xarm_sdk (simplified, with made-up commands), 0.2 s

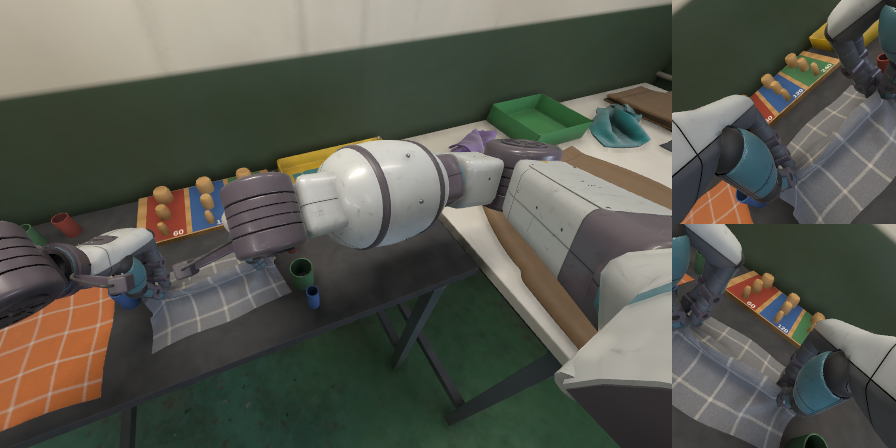R 568 -76 69, 0 0 -100, 100 -7 0, 0, tips 18 52 153, 27 66 155, 5 65 155. L 611 92 67, 0 -1 -100, -91 41 0, 0, tips 24 -45 153, 29 -63 155, 7 -54 151. Head -32 49. Camera 219 -41 530, 56 -35 -75, -52 -85 0
right.set_servo_cartesian([567.8, -75.7, 68.9, 179.8, -0.1, 86.0])
right.set_gripper_position(0)
right.move_thumb(17.8, 52.4, 153.0)
right.move_index(26.7, 66.4, 154.7)
right.move_middle(4.7, 64.8, 154.7)
left.set_servo_cartesian([610.5, 92.1, 66.9, -180.0, -0.8, -114.4])
left.set_gripper_position(0)
left.move_thumb(24.4, -44.6, 152.8)
left.move_index(29.2, -63.0, 155.0)
left.move_middle(6.7, -54.4, 151.3)
head.move(-31.5, 48.7)

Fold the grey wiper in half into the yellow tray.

right.set_servo_cartesian([567.8, -75.7, 79.4, 179.8, -0.1, 86.0])
right.move_thumb(25.2, 83.1, 139.7)
right.move_index(28.6, 45.6, 145.8)
right.move_middle(6.6, 53.5, 149.2)
left.set_servo_cartesian([610.5, 92.1, 76.9, -180.0, -0.8, -114.4])
left.move_thumb(25.4, -73.6, 140.8)
left.move_index(27.9, -41.1, 145.0)
left.move_middle(7.3, -50.9, 148.8)
